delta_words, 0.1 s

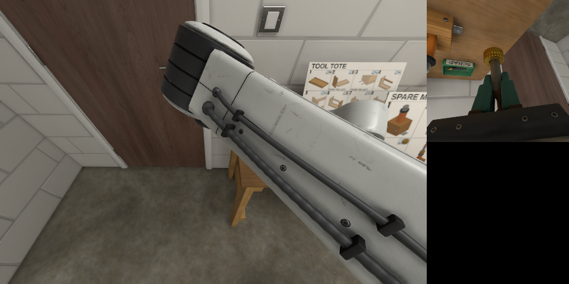R 224 391 359, -37 76 54, -82 0 -57, 17. Base. Head -25 50. Camera 556, 0 77 64, 100 0 0

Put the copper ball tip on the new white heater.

R right 15 up 54 away 9 cw 7 close 16 B500500500 E499500
